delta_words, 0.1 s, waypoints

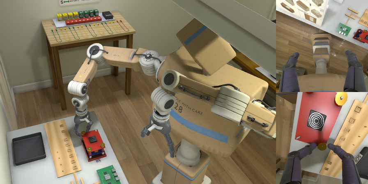R -243 1179 1097, 0 100 0, -76 0 -66, 31, tips 0 -24 146, 0 24 147. L 120 862 752, 0 100 0, -75 0 67, 126, tips 0 75 146, 0 -74 147. Base. Camera 2095, 3 62 78, 100 -5 0

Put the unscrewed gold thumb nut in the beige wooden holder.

R left 1 cw 40 close 1t500501500i500500500 L right 0 tipaway 0 B500500500
